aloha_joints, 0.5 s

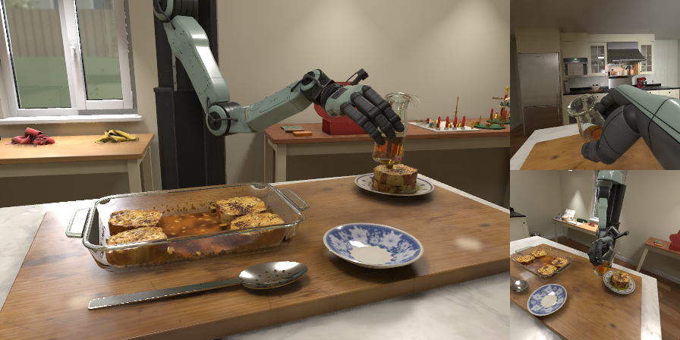R joints -50 26 89 -41 -48 79, 642 534 191, 50 60 -62, 86 -25 45, 50, tips 18 19 149, 26 86 150, 5 89 150, -16 84 145. Torso joints 691. Camera 1440 262 331, -96 -1 -27, -1 100 -1
[-0.874, 0.450, 1.557, -0.719, -0.841, 1.384, 0.43, 0.018, 0.019, 0.149, 0.026, 0.086, 0.150, 0.005, 0.089, 0.150, -0.016, 0.084, 0.145, 0.691]

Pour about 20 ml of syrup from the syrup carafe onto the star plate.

[-0.912, 0.501, 1.493, -0.956, -1.084, 1.804, 0.30, 0.021, 0.045, 0.144, 0.026, 0.071, 0.147, 0.005, 0.080, 0.148, -0.016, 0.082, 0.145, 0.691]
